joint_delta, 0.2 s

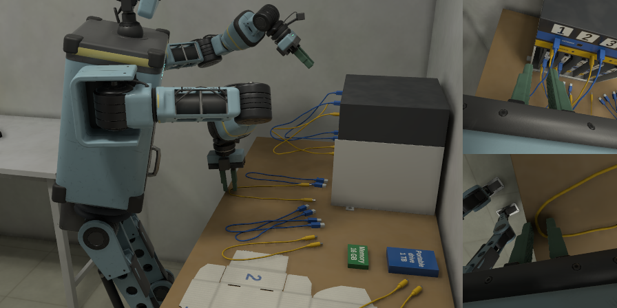R joints 101 -3 -119 105 75 -66 37, 305 46 868, 11 -3 -99, 97 -23 11, 22. L joints 89 50 -52 103 64 -80 28, 590 262 1210, 68 -20 -70, -29 -96 0, 22. Torso joints 500. Base. Camera 222 -1498 1632, 5 92 -39, 100 -6 -2

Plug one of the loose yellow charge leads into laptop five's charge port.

R513506513513512491499500 L503486495517485486530500 B500500500
